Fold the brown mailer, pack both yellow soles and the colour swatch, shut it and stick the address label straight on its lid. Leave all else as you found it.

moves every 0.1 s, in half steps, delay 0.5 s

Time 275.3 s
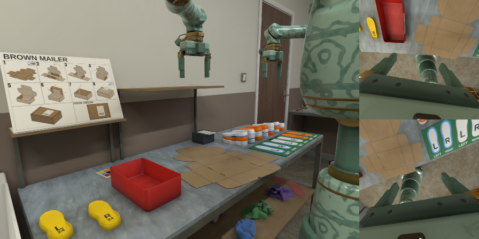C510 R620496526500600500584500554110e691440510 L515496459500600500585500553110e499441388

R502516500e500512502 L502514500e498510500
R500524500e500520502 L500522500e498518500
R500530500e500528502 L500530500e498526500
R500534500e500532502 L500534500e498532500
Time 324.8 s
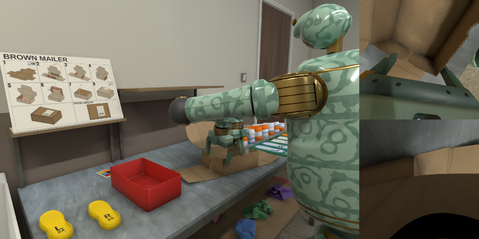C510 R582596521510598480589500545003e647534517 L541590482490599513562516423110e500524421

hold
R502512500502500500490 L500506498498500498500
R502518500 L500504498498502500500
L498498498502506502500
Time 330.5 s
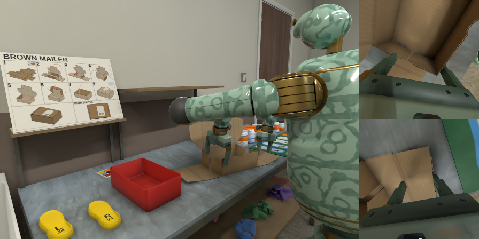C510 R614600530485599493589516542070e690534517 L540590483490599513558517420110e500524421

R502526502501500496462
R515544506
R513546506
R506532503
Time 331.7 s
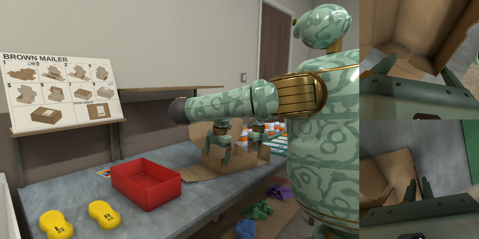C510 R605600526500600500590500544017e676534520 L540590483490599513558517420110e500524421

R498476500
R496462499
R485448494
R474440489
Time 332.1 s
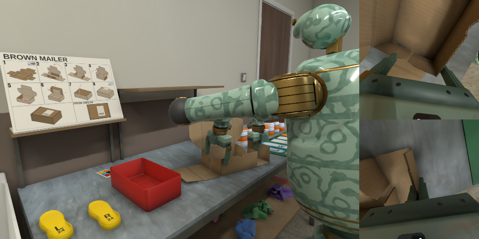C510 R604599525500600500590500543002e676534520 L540590483490599514558517420110e500524421

R463442483
R457450479e467482506
R461464483
R470478488
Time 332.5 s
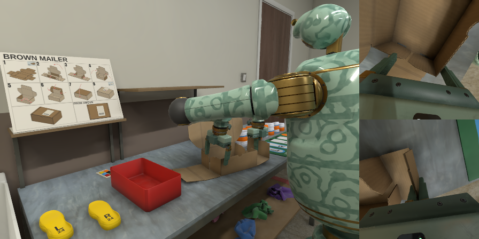C510 R603590525501600500590499543002e675530521 L539590483490599513558516420110e500524420

R483490494
hold
hold
R478500489498488502518
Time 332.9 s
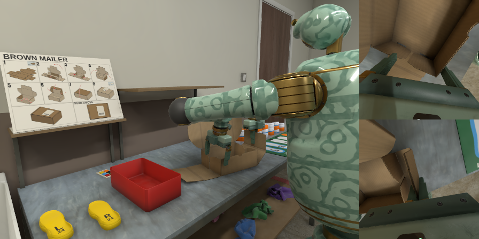C510 R596581521501600500590499543002e668525523 L540590483490599513558517420110e500524421

R459500477498472502540
R459500463500442500540
R474502455500414500540
R495504448500398502540
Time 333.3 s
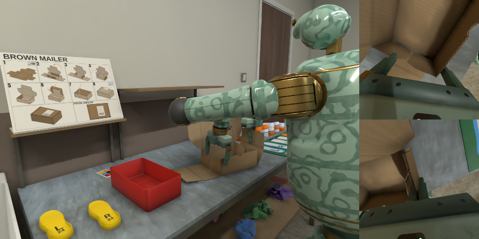C510 R594580520500600500590500544002e666524523 L540590483490599513558517420110e500524421

R514504450500396502530e507528493
R523506463504412499500e515526494
R524506481510432499500e518520496
R523510491512442498500
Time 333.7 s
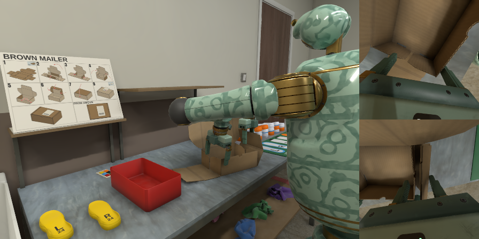C510 R587580512500600500558500581091e659526522 L540590483490599514558517420110e500524421

R524510495514442500500
R531514504521424505500
R538516513528404512500
R537516523529400518500
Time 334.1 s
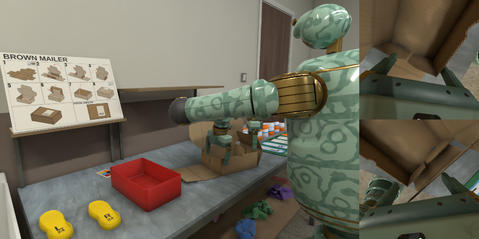C510 R592581505499600506500494600110e661531521 L540590483490599513558517420110e500524421

R526514529525404521500
R508512533521412523500
R490508532516420526488
R464504521512432529500
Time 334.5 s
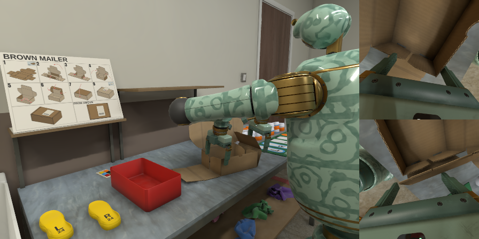C510 R598583506488598518452479585110e673538519 L540590483491599514558517420110e500524421

R443500508510440531484
R436498500510444529500
R439498496509448525474
R445498495512452517500
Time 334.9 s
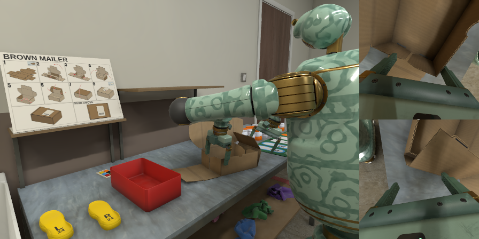C510 R600586513456589514416454530098e694543512 L540590483490599513558517420110e500524421

R457504494515458506500
R471502494510476501500
R488502498504492499500
hold
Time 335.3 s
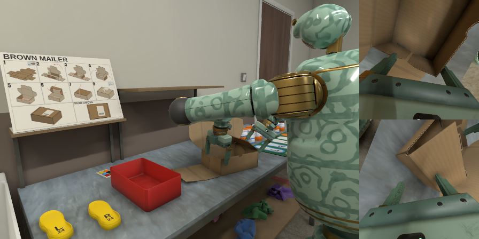C510 R588585513438578500422438496056e695546510 L540590483490599513558517420110e500524421

R498502500
R496504501502498498497
R490512499514490484500
R482522498528480468500
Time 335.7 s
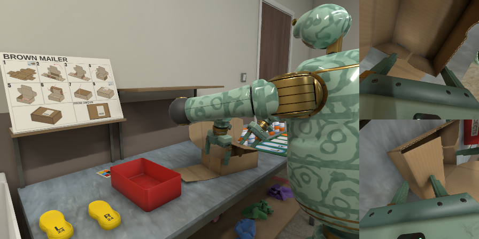C510 R582585512436577494426437477056e690547511 L540590483490599513558517420110e500524421

R480530499536482455500
R486534500541490444500
R492540501539502444500
R497540504534510453494
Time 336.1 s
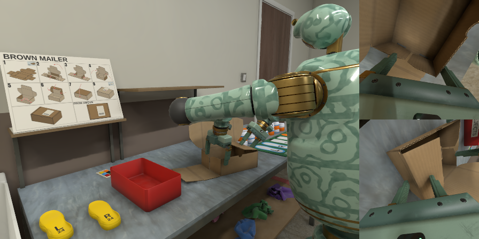C510 R581586512442582496423444468053e687547512 L540590483490599513558517420110e500524421

R507536509522508469500
R514530512510504485485
R516526514
R513526510500502498485
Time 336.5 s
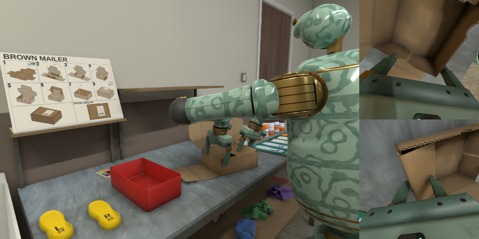C510 R579593512476595519411487455051e666543517 L540590483490599514558517420110e500524421

R511524509
R507524507500500498490
R507520505500500498493
R503520504500500500500
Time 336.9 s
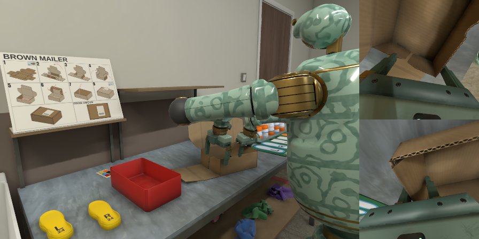C510 R581599514487596526409499458025e659543516 L540590483490599514558517420110e500524421

hold
hold
hold
hold
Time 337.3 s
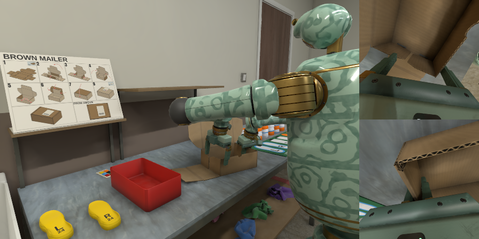C510 R583601515488596526409500458013e660544516 L540590483490599514558517420110e500524421

hold
R501508504502500498500
R503508504501500496500
R504510503503500494500
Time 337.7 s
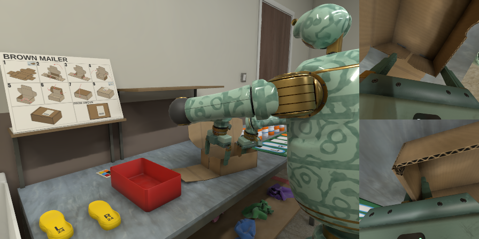C510 R583602515488596526409500458013e660545515 L540590483490599514558517420110e500524421

R507510505507500491505
R509510507507500489500
R509510507507500489500
R509510509509500489500
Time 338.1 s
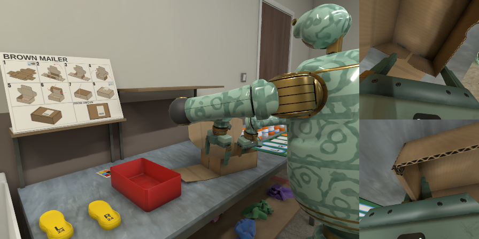C510 R583602515489596526409501458013e660545515 L540590483490599514558517420110e500524421

R509512509509502489500
R509516507
R507520507505502495500
R507526507
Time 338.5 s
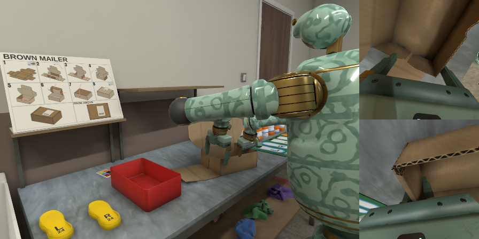C510 R584602515495596528410508457018e657544515 L540590483490599514558517420110e500524421

R509530507
R509530507
hold
hold
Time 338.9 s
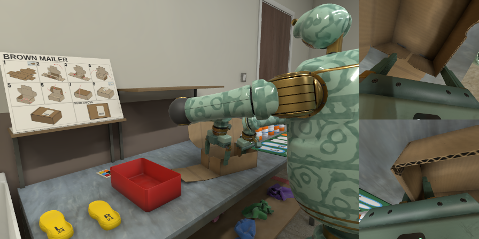C510 R584602515498595530410512457019e656543515 L540590483490599514558517420110e500524421

R509528509509502495500
R511530511511502492500
R511530511511502490500
R513530510
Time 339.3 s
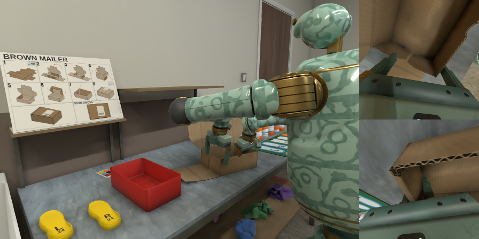C510 R584603515499596529410512457019e655543515 L540590483490599514558517420110e500524421

R513530510511504492500
hold
hold
R510532511508504497500
R507534509508504501500
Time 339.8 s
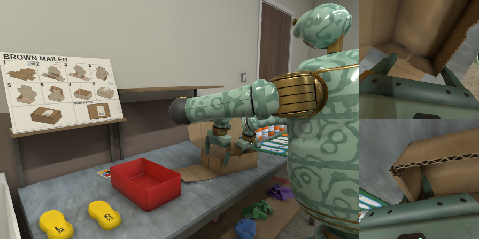C510 R584603515500596530411514456020e654543515 L540590483490599514558517420110e500524421

R507534509506504501500e507524491
R505534507506504503500
R505532509
hold
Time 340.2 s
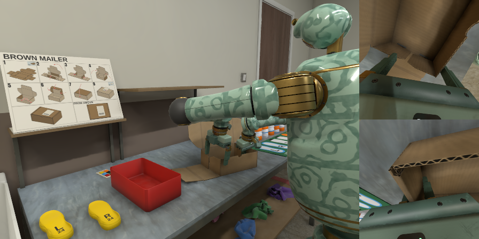C510 R584603515500596529411513456019e655543515 L540590483490599514558517420110e500524421

hold
R499514506506502511500
R490498503501502522500
R493494505502502518500
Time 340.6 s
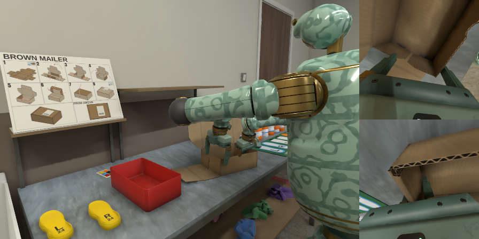C510 R584603515499596527410511457018e655545515 L540590483490599514558517420110e500524421

R497494504505500509494
hold
hold
hold
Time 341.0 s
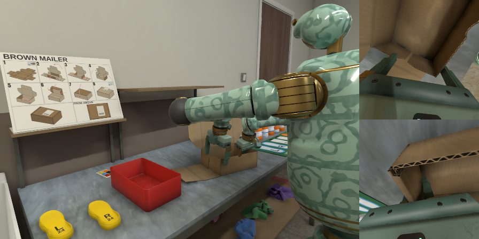C510 R584603515495597526410507458018e658545515 L540590483490599514558517420110e500524421

hold
hold
R502506502502500498500
R504510501501500496500
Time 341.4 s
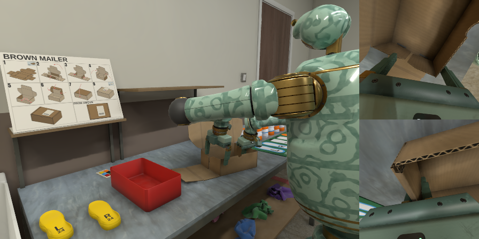C510 R583602515489596527409502458012e660545515 L540590483490599514558517420110e500524421

R506510503505500491500
R509510505507500489506
R509508507509500489500
R511508507508500487500
R511508507508500487500
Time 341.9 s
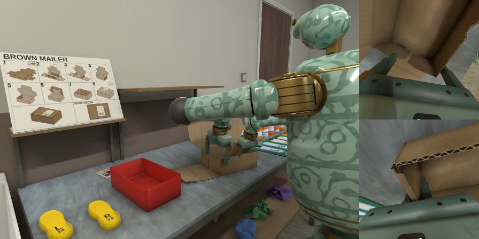C510 R583602515491596527409504458012e659545515 L540590483490599514558517420110e500524421

R513510508508502487500
R513516508509502491500
R513520508507502493500
R513526508
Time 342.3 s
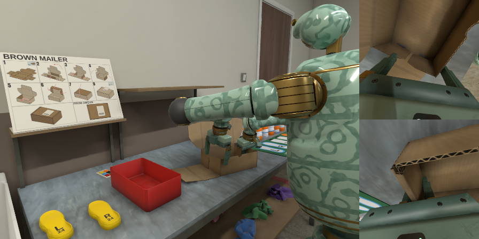C510 R584602516497595530410511457020e656544515 L540590483490599514558517420110e500524421

R511530509
R513530508
hold
hold
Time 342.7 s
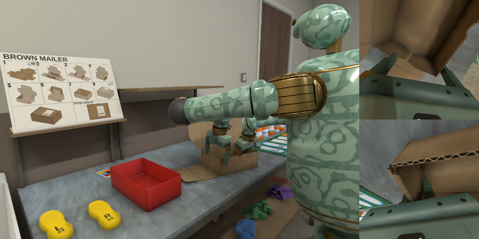C510 R584602516501595532411515458020e654543515 L539590483490599514558517420110e500524421

R513530510509502493500
R516532512509502489500
R518532512511502489500
R518532512511502489500
hold
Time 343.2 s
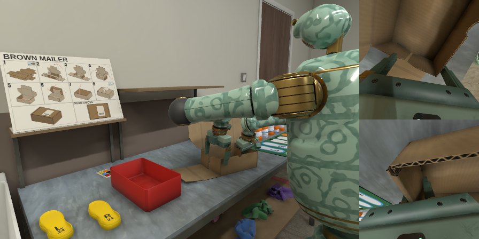C510 R585603516502595531411515458020e654544515 L539590483490599514558517420110e500524421

hold
R515532510509502493500
R511534511508504497500
R511534509506504499500
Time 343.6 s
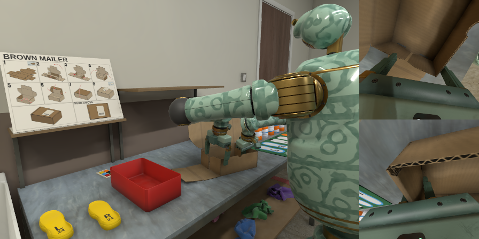C510 R585603516503595531411517457022e653544515 L539590483490599514558517420110e500524421

R509534509506502501500
hold
hold
R511532511510500497500
R511532511509500495500
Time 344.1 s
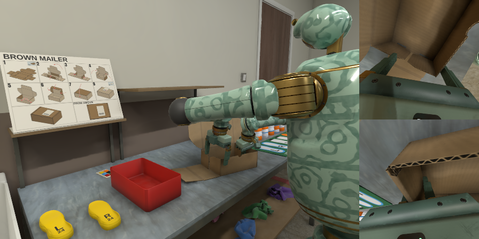C510 R585603516502595530411515458020e654544515 L539590483490599514558517420110e500524421

R513532510509500493500
R514532512511500492505
hold
R511534511
R511534511
R511536511
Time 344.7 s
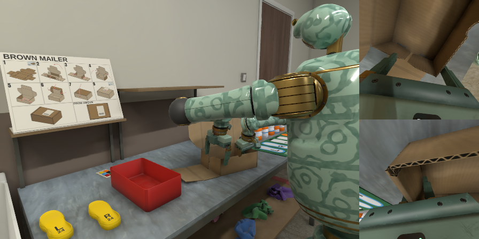C510 R585603515502595530411515458020e654544515 L539590483490599514558517420110e500524421

hold
hold
R511526511
R512520513512500496500
R512516513511500494500
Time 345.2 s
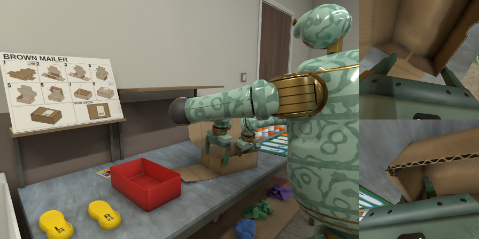C510 R585603516504595530411517458026e653544515 L539590483490599514558517420110e500524421

R512514513513500492500
R512516513513500494500
R514520512513500494500
R514524512
R514530512
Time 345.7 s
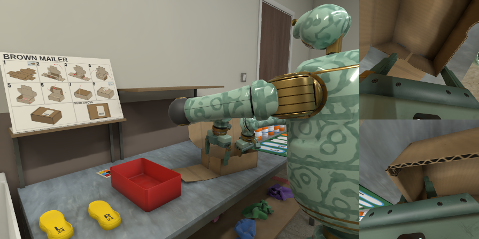C510 R585603516506595531411520458027e653543515 L539590483490599514558517420110e500524421

R514534512
R514538514
hold
hold
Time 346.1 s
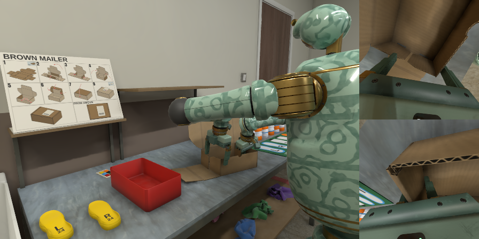C510 R585603516507595532412521457028e652543515 L539590483490599514558517420110e500524421

R514536512512504496500 L502514498
R514536512512504498500 L502512500
R512538513
R512538513510502499500
R512536513
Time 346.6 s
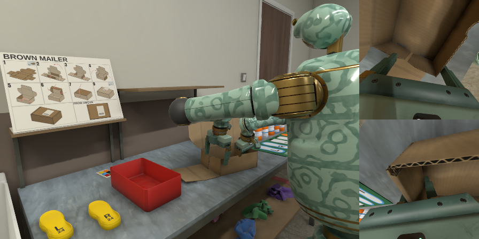C510 R585603516507595531412521457027e652543515 L539590483490599514558517420110e500524421

R512536513
hold
hold
hold
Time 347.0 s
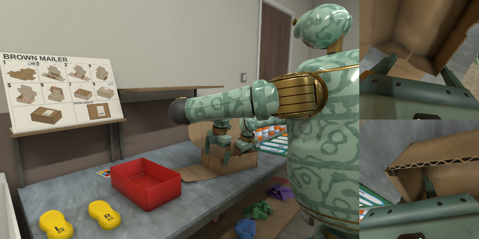C510 R585604515506595531412520457026e652544515 L539590483490599514558517420110e500524421

R508528511509502505500 L502494498
R501518508506502511497 L501476496493498495500
R497510506502502518500 L496462497496494497500
R495502505503502520497 L485458496496486497486
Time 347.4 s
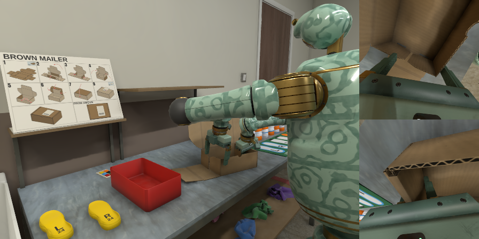C510 R585604516506595531412520457026e652544515 L539590483490599514558517420110e500524421

R492500503502500518500 L461464493489462489500
R490500501500498514497 L434470489486440486483
R494502501501498510500 L419484483488426483500
R498502500503500506482 L415498479490420485492
